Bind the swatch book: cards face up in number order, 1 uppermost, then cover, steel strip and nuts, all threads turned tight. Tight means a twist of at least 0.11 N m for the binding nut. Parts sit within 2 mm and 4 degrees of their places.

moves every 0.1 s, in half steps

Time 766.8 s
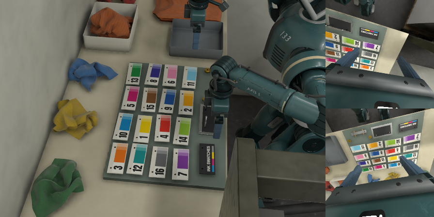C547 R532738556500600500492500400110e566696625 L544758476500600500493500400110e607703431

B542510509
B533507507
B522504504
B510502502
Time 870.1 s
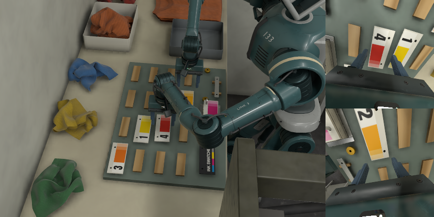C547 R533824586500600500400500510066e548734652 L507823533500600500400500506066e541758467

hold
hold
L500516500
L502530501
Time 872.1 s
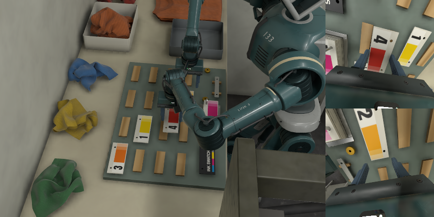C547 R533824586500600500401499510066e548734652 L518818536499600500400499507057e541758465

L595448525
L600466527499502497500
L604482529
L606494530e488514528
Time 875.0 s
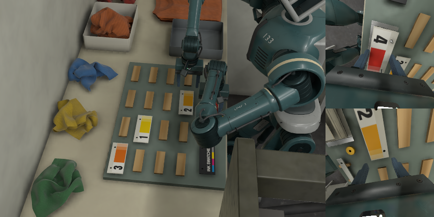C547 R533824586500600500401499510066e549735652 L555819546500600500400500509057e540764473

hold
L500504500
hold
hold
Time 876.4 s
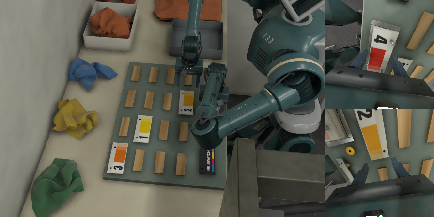C547 R533824586499600500401499510066e548735652 L555822546500600500400500509066e541766472

R499500484 L493464496
R498500481 L470456483
R497500483 L444458468
L423474457498500499500
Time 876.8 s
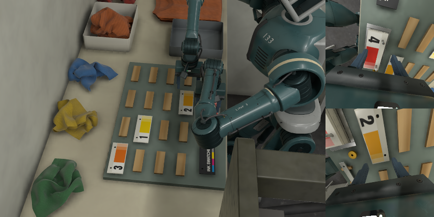C547 R533824582500600500401500510066e547735649 L549814542500600501400500509066e540760468

L412494452
L409506450
L407510449
L407512449
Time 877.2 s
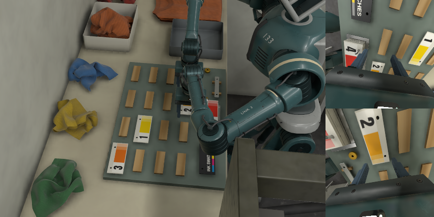C547 R533824582500600500401500510066e546735649 L529814532500600500400500509066e544756459

L409514450
L409514450
L410514448
L409512450
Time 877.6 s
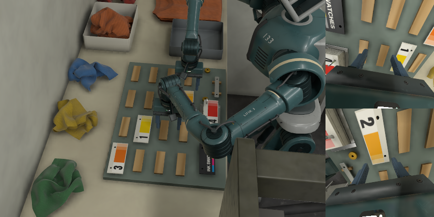C547 R533824582500600500401499510066e547735649 L510817521500600500400500509066e545755456

L409512450e492488507
L409514450
L407514449499498502500
L409514450
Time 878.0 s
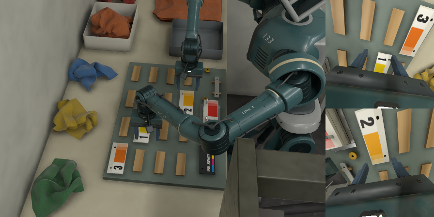C547 R533824582499600500401499510066e547735649 L490820509500600500400500508066e543754458

L409512450
L412512452
L415510455
L434508467
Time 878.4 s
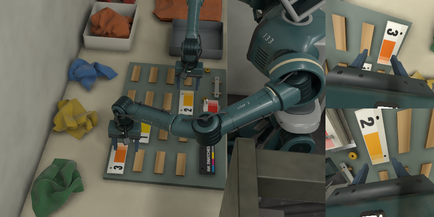C547 R533824582499600500401499510066e547735649 L472822499500600501400500508066e538754469

L455506478
L479502489
hold
hold
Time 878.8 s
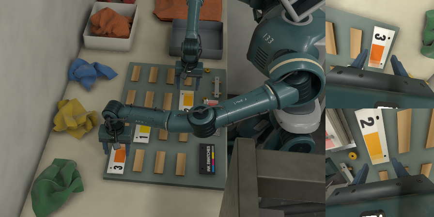C547 R533824582500600500401499510066e547735649 L466823496500600500400500508066e536754475

hold
L500516500
L500532500
L501538503
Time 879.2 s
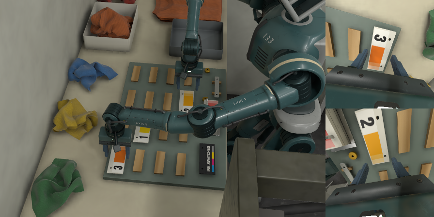C547 R533824582500600500401500510066e547735649 L466827496500600500400500508066e536756476

L501532503
L499520502
L498508499
hold
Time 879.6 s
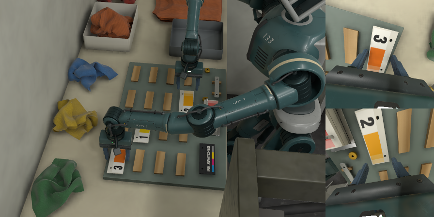C547 R533824582500600500401500510066e547735649 L466831496500600500400500508066e536758478

hold
L500500500500500500486
hold
hold
hold
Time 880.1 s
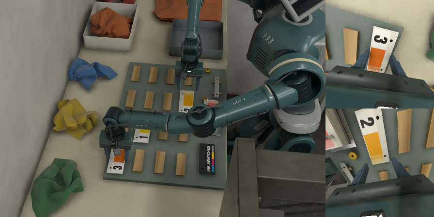C547 R533824582500600500401500510066e547735649 L466831496500600500400500508057e536758478

hold
hold
L502492501
L505476503
L521466511
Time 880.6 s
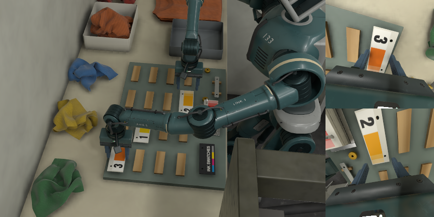C547 R533824582500600500401500510066e547735649 L467828496500600500400500508057e537757477

L549466527e516482436
L573470538e520484432
L585476545e523490440
L590478549e521494453
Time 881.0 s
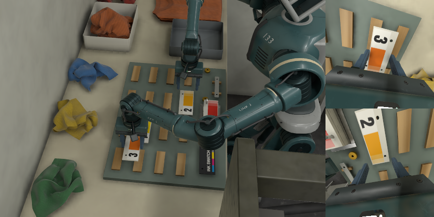C547 R533824582500600500401500510066e547735649 L482821505499600500400499508057e541754463

L590480549
L590478549501502498500
L591478550
L591478550
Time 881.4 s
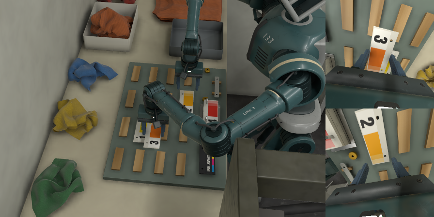C547 R533824582500600500401500510066e547735649 L501816515499600500400499509057e545754456

L590478549
L589480551e498494499
L590484552
L590488552
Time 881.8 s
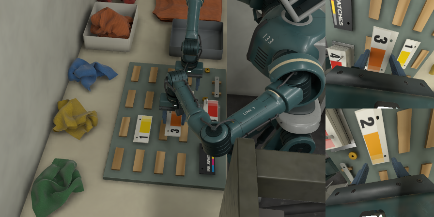C547 R533824582500600500401500510066e547735649 L520812526499600500400499509057e545753456

R500500500 L590492552
L591498550
L591500550
L591500550
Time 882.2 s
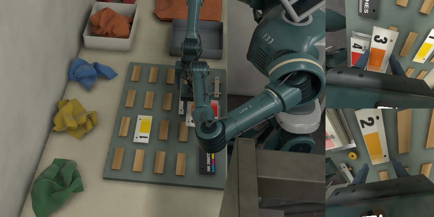C547 R533824582500600500401500510066e547735649 L539812537500600500400500509057e542756462

L587502550
L577504543
L556506530
L535508520
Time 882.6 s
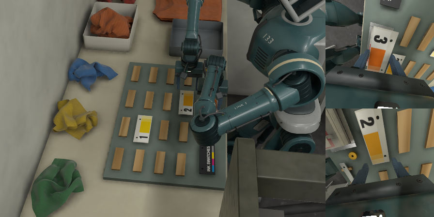C547 R533824582500600500401500510066e547735649 L554813545500600500400500509057e539761472

L515508510
L504506502
L500504500502500501500
hold
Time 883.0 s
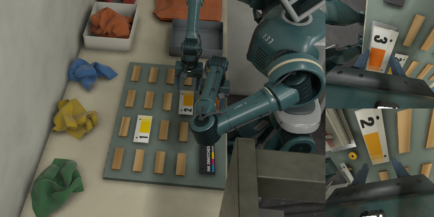C547 R533824582500600500401500510066e547735649 L555814546500600500400500509057e539762473

hold
hold
L498500499500502500500
L498502499
L500508500
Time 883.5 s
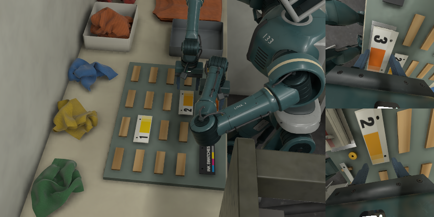C547 R533824582500600500401500510066e547735649 L555814546500600500400500510057e539762473

L500512500
L500514500
L500514500
L500512500
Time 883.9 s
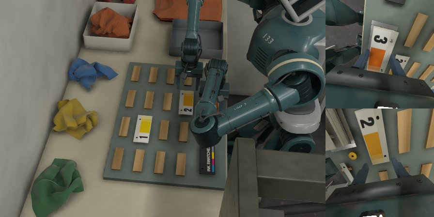C547 R533824582500600500401500510066e547735649 L555817546500600500400500510057e540764473

L498508499
L497504501
L500502500
L503502499500502500500
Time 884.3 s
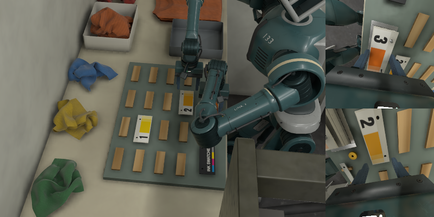C547 R533824582500600500401500510066e547735649 L555818546500600500400500510057e540764473

L502500501
L501500503
L500500500
L499502497
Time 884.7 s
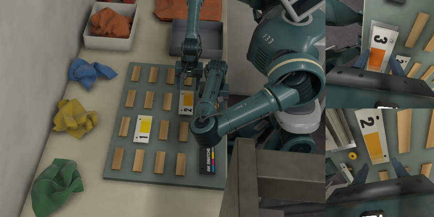C547 R533824582500600500401500510066e547735649 L555818546500600500401500510057e540764473

L501502498
L504502502
L502504501
L500504500
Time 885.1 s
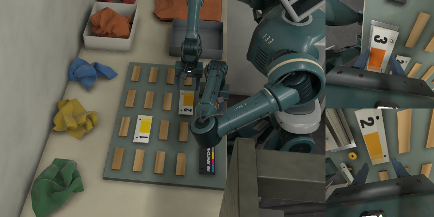C547 R533824582500600500401500510066e547735649 L555819546500600500401500510057e540765473

hold
hold
L500508500
L500516500
L500514500
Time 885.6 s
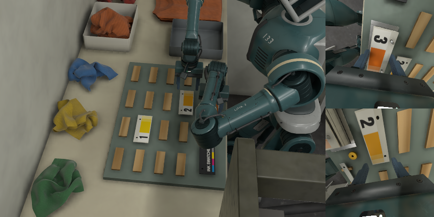C547 R533824582500600500401500510066e547735649 L555821546500600500401500510057e541765473

L500506500500500500510
L500502500500500500509
hold
hold
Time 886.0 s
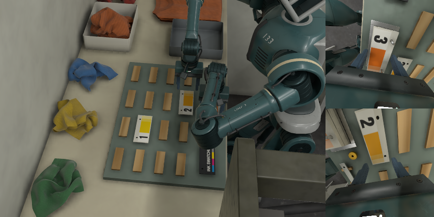C547 R533824582500600500401500510066e547735649 L555822546500600500401500510066e541766473

L498496499
L498482499
L493464496
L465458485
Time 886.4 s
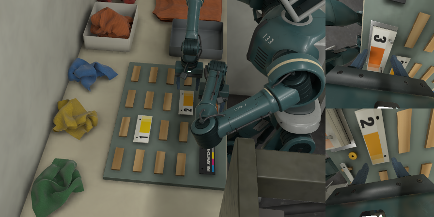C547 R533824582500600500401500510066e547735649 L554818546500600500401500510066e540764472

L435464470
L414480457
L406494456
L402502458500498500500
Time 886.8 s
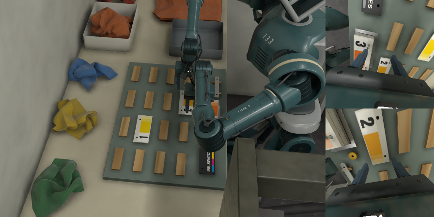C547 R533824582500600500401499510066e547735649 L538813538500600501401500510066e542758463

R499500497 L400508464
R498500486 L398514472
R496502471 L396516480
R493502452 L396522489e485492526
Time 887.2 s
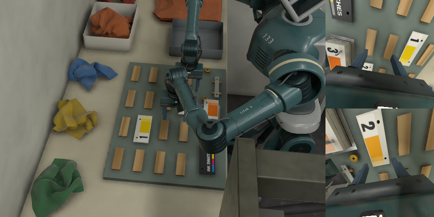C547 R533824579500600500401499510066e545736646 L516815531500600501400500510066e542756461

R490500439 L396528498e480498539
R494500445 L398530503
R496500462 L407530507
R498500481 L428524509499500502500
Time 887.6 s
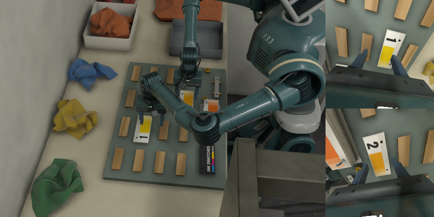C547 R531824568500600500401500510066e541737637 L494821531501600501400501510066e538757471

R498500495 L452516507
L475508505
hold
hold
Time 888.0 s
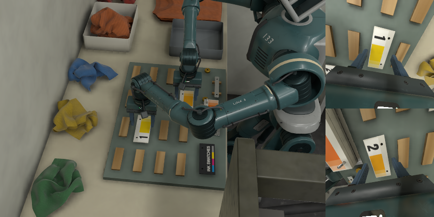C547 R531824567500600500401500510066e541738636 L488824532500600500400500510066e537758476

hold
R502516501
R503530499
R503534499
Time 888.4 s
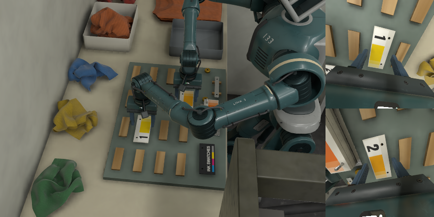C547 R532827567500600500401500510066e541740635 L488824532500600500400500510066e537758476

R501528498
R500518500
R500508500
R500502500
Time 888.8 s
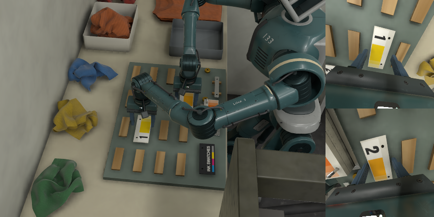C547 R532831567500600500401500510066e540742635 L488824532500600500400500510066e537758476

hold
R500500500500500500486
hold
hold
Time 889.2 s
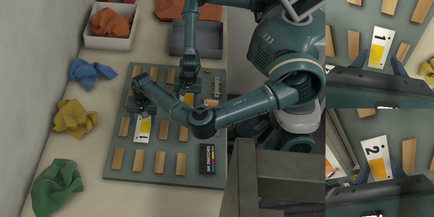C547 R532831567500600500401500510058e540742635 L488824532500600500400500510066e537758476

hold
R500498500
R500484500
R500464500
R500438500e500458509
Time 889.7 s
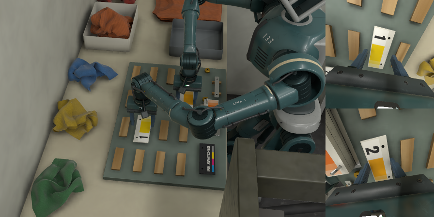C547 R532827567499600500401499510057e541740635 L488824532500600500400500510066e537758476

R504422496e503450508
R522428478e498458490
R544448457e492474471
R560472443501502498500e486490451
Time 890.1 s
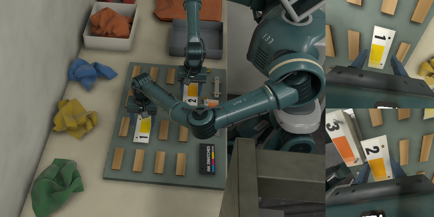C547 R536813563500600500401500510057e540732634 L488824532500600500400500510066e537758476

R566492435e484498438
R566504435
R562504437
R548506452
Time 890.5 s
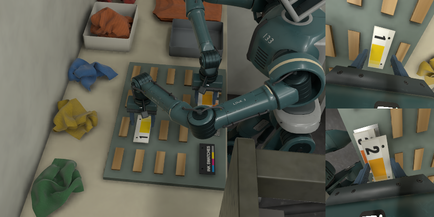C547 R550812549500600500401500511057e537732619 L488824532500600500400500510066e537757476

R530506470
R513508487
R504508496
hold
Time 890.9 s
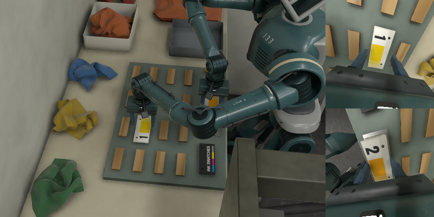C547 R555814545500600500401500511057e537734614 L488824532500600500400500510066e537757476

hold
hold
R500502500
R500504500501502503500
R500508500
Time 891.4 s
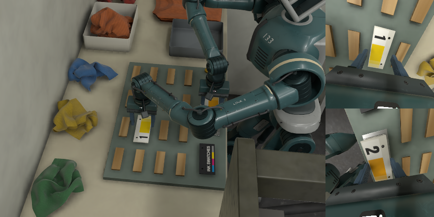C547 R555815545499600500401499512057e537734614 L488824532500600500400500510066e537757476

R500510500
R500514500
R500514500
R500514500
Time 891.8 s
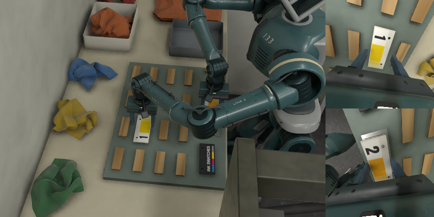C547 R555817545499600500401499512057e537736613 L488824532500600500400500510066e537757476

R502510501
hold
R501502503
R496502503
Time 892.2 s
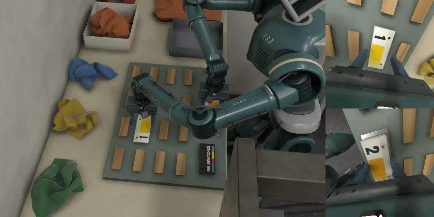C547 R555819545499600500401499512057e537736613 L488824532500600500400500510066e537757476

R497502501
R499502497
R500502500
R501500503
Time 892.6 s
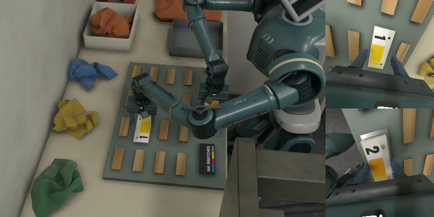C547 R555819545499600500401499512057e537737613 L488824532500600500400500510066e537757476

R499500502
R496502498
R498504499
R500506500
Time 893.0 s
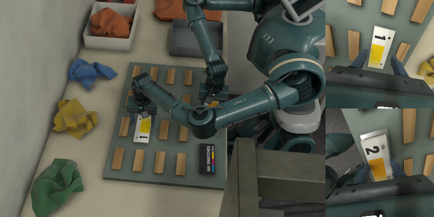C547 R555820545499600500401499512057e537737613 L488824532500600500400500510066e537757476

hold
hold
hold
R500502500 L500514500
R500506500 L500528500
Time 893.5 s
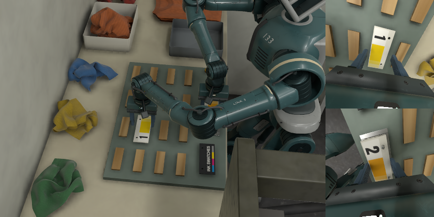C547 R555820545499600500401499512057e537737613 L488825532500600501400500509066e537758476

R500506500 L502534501
R500504500 L502530501
L500520500
hold
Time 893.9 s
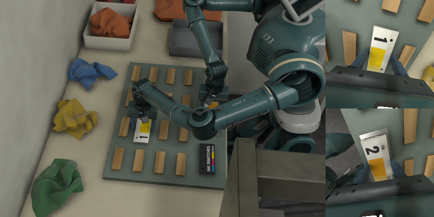C547 R555821545499600500401499512057e537738613 L488831532500600500400500509066e537761478

L500502500
R500502500500498500510 L500500500500500500486
R500502500500498500507
R502502501500500500500
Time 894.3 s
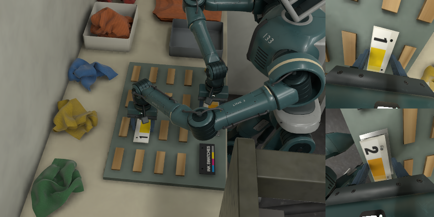C547 R554821545499600500401499511064e537738613 L488831532500600500400500509058e537761478

hold
R500498500 L500498500
R500482500 L504482502
R503464508500500500464 L513466502
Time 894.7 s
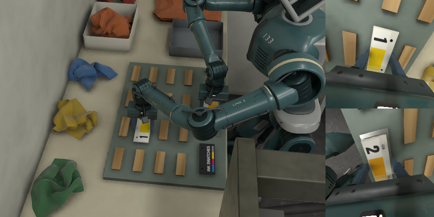C547 R555820545499600500401499512064e537737613 L488830532500600500400500510057e537760477

R510460538 L541458507
R518468572 L571460515e507484463
R525486593 L590462520e507482463
R528502601 L598466519
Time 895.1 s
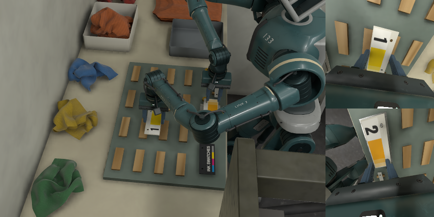C547 R558813558499600500401499512028e538732626 L501821535499600500400499510057e538757470

R525518602 L598468518
R525528597501502498500 L598468519
R527534594e537510588 L599472520
R523534588e540508580 L601476521
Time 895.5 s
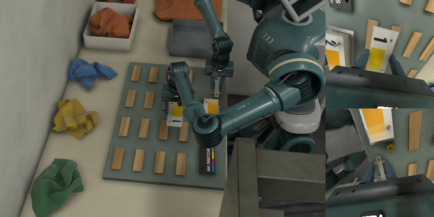C547 R563819579499600500401499512028e545733646 L522814539499600500400499510057e540756466

R518526567500500500500e536504563 L603484522
R512518544e526504542 L603494522
R505510522 L599500520
L593502519
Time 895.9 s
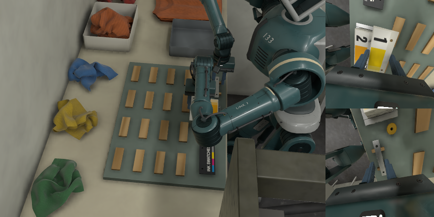C547 R566823590499600500401499512028e551734656 L544812544500600500400500509057e539758469

L571506515
L547508510
L524508505
L508506502
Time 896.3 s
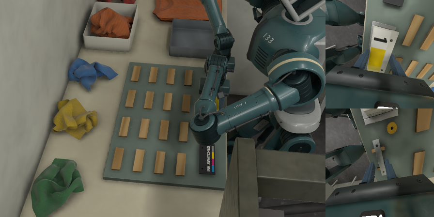C547 R566823590499600500401499512028e551734656 L555813546500600500400500509057e539762473

L500504500
hold
hold
hold
L500502500
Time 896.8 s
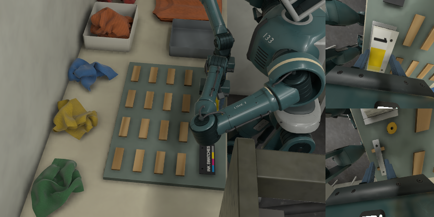C547 R566823590499600500401499512028e551734656 L555814546500600500400500510057e539762473

L500504500
L499506502
L499510502
L500512500502500501500
